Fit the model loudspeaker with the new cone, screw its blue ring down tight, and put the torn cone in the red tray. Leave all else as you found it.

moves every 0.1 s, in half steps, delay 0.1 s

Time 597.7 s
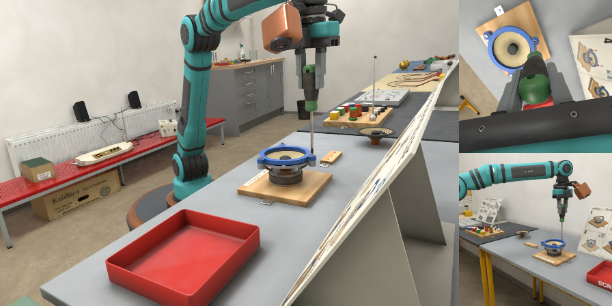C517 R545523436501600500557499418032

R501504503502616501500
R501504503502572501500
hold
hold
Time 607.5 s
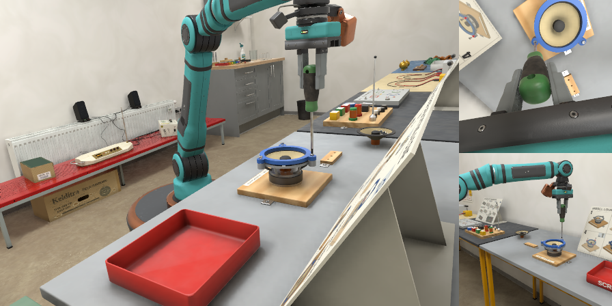C517 R546523437500600500453500588032

R500504500500640500500
R500504500500642500500
R500504500500642500500
R499504502499642502500
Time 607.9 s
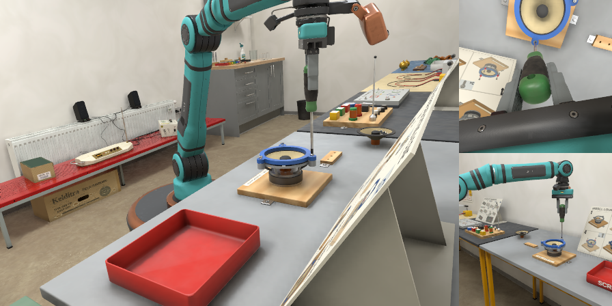C517 R546523436500600501532499595032

R499504502499642502500
R499504502499642502500
R499504502499642502500
R499504502499640502500
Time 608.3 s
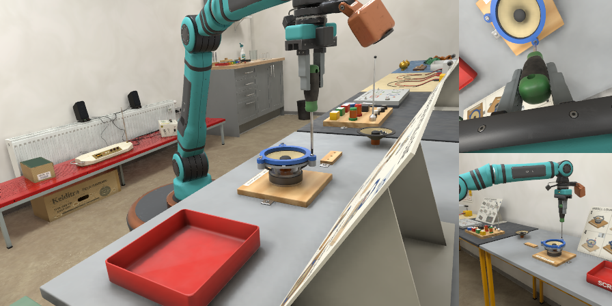C517 R546523436500600500591500542032

R499504502499640502500
R499504502499640502500
R499504502499642502500
R499504502500642500500
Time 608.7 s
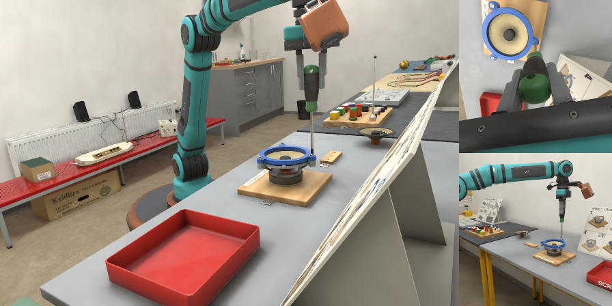C517 R546523436500600500593500463032

R498504503500642500500
R498504503500642500500
R499500502502630501500
R499492502502590501500
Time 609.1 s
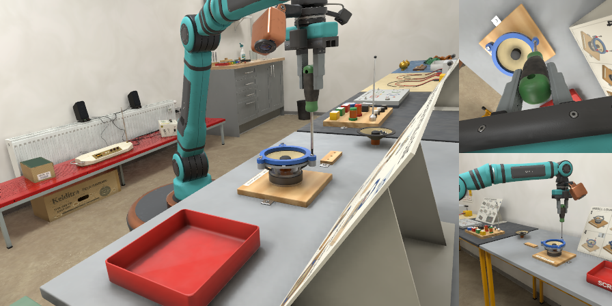C517 R546523437501600500537499407032

R499484502502532501500
R501484503499460502500
R501486503499404502500
R502494501500372500500
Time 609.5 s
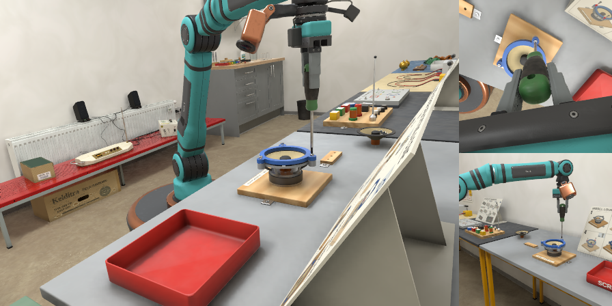C517 R546522436500600500524500403032

R500498500500362500500
R499498502501360498500
R501496503498360499500
R501496503498360499500
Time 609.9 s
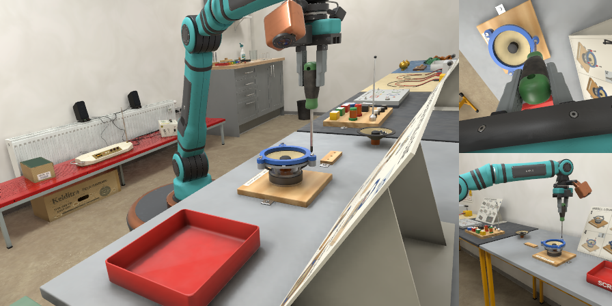C517 R546522436499600501586501449032

R501496503498360499500
R501498503501360498500
R501498503501360498500
R501498503501360498500
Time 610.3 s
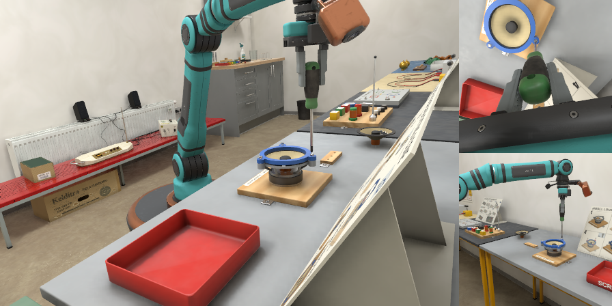C517 R546522436499600500596501528032

R501496503500360500500
R499496504500360500500
R501496503500360500500
R498496503500360500500
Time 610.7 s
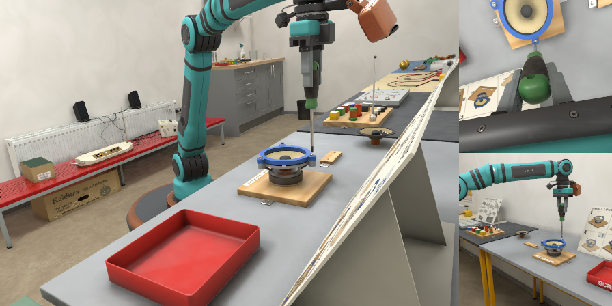C517 R546522437500600500546501589032

R499496502502360501500
R498496503502360501500
R498496503502360501500
R498498503502360501500
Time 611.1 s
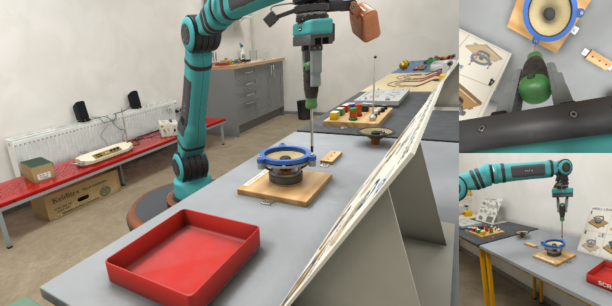C517 R546522437500600499467500594032

R498496503502360501500
R499498502502360501500
R499502502500360500500
R499510502500360500500
